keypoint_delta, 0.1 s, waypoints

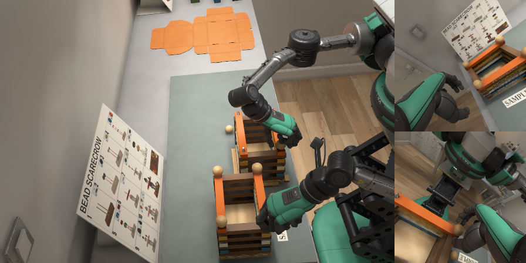R 161 873 890, 1 100 1, 100 -1 -2, 36, tips 15 21 125, 24 72 126, 6 72 125, -10 40 66, -22 39 60. L 117 837 584, 0 100 1, 100 0 2, 44, tips 15 -17 125, 24 -76 125, 6 -77 125, -10 -40 66, -22 -39 59. Base. Camera 1886, -6 67 74, 100 10 0

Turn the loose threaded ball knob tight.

R500500500495500500504500499t500500500i500500500m499499500r500500500l500501500 L500500501t500501500i500500500m500500500r500500499l500500500 B500500500
